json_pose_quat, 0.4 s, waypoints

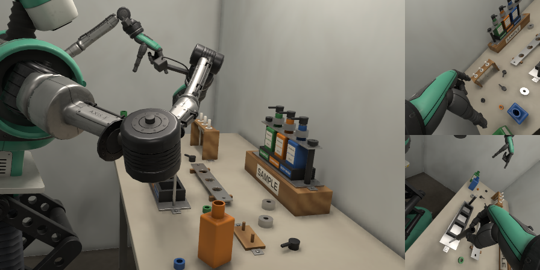R 402 -143 1026, -9 4 -100, 22 98 2, 4, tips 15 34 124, 16 61 125, 7 45 63, -10 42 56, -22 41 51. L 531 369 1113, 0 1 -100, -91 42 0, 72, tips 15 12 123, 15 -105 124, 6 -44 75, -10 -40 66, -21 -39 60. Base. Camera -45 -1045 1293, 48 83 -27, 87 -49 6
{"right": {"position": [0.402, -0.143, 1.026], "rotation": [0.046, -0.110, -0.993, -0.015], "gripper": 0.004, "thumb": [0.015, 0.034, 0.124], "index": [0.016, 0.061, 0.125], "middle": [0.007, 0.045, 0.063], "ring": [-0.010, 0.042, 0.056], "little": [-0.022, 0.041, 0.051]}, "left": {"position": [0.531, 0.369, 1.113], "rotation": [0.001, -0.539, 0.842, 0.003], "gripper": 0.072, "thumb": [0.015, 0.012, 0.123], "index": [0.015, -0.105, 0.124], "middle": [0.006, -0.044, 0.075], "ring": [-0.010, -0.040, 0.066], "little": [-0.021, -0.039, 0.060]}, "base": [0.000, 0.000, 0.000]}

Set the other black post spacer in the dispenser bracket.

{"right": {"position": [0.402, -0.143, 0.965], "gripper": 0.000, "thumb": [0.016, 0.044, 0.121], "index": [0.017, 0.051, 0.122], "ring": [-0.011, 0.042, 0.057], "little": [-0.021, 0.041, 0.051]}, "left": {"position": [0.531, 0.370, 1.113], "index": [0.015, -0.106, 0.124], "ring": [-0.010, -0.040, 0.067], "little": [-0.020, -0.039, 0.060]}}
